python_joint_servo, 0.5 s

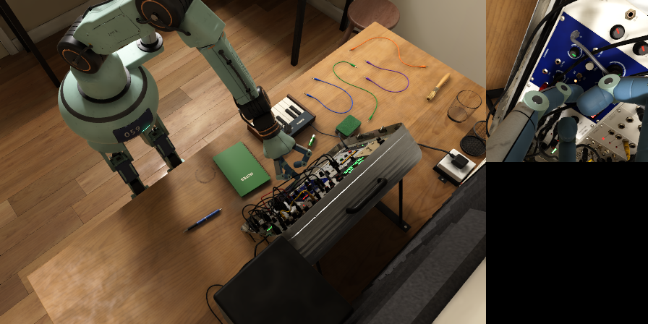R joints -29 42 105 57 -27 -35, 587 243 134, 71 0 -71, 71 0 71, 17, tips 0 11 140, 17 10 108, -16 10 108. Torso joints 292. Base. Camera 880 -187 1099, -39 31 -87, 66 75 -3
arm.servo_j([-0.509, 0.729, 1.840, 1.001, -0.470, -0.619])
arm.gripper.move(0.017)
arm.move_thumb(0.000, 0.011, 0.140)
arm.move_index(0.017, 0.010, 0.108)
arm.move_middle(-0.016, 0.010, 0.108)
torso.move(0.292)
base.move(0.000, 0.000, 0.000)

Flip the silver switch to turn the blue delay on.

arm.servo_j([-0.544, 0.523, 2.112, 0.954, -0.521, -0.530])
arm.gripper.move(0.009)
arm.move_thumb(0.000, -0.001, 0.147)
